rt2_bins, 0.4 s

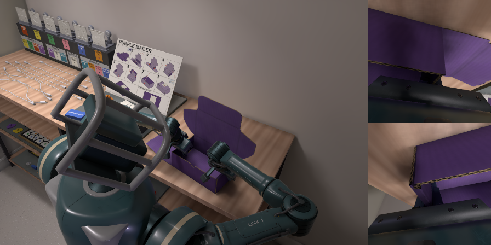R 479 -114 892, 42 -3 -91, 3 100 -2, 12. L 483 106 880, 42 -2 -91, 4 100 -1, 2. Base. Camera -213 -426 1726, 62 48 -61, 62 -78 2

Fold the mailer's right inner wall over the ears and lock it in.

0 128 125 122 123 129 128 199 128 128 128 128 128 128 254 128 128 128
